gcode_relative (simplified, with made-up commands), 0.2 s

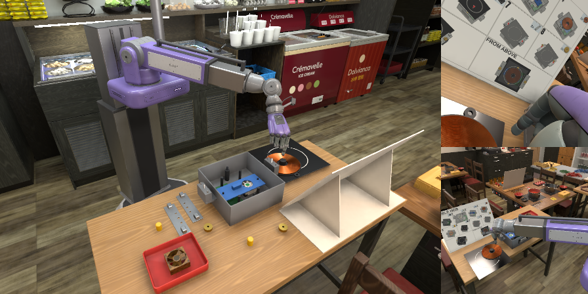R 721 157 108, -1 0 -100, 82 -57 -1, 25, tips 15 17 122, 15 78 123, 6 36 86, -8 31 78, -18 32 70. Base. Camera 1161 -621 668, -59 60 -54, 71 70 0

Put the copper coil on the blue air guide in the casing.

G91 G1 X1.8 Y18.9 Z-25.1 A-0.4 B-0.2 C6.2 S25.3
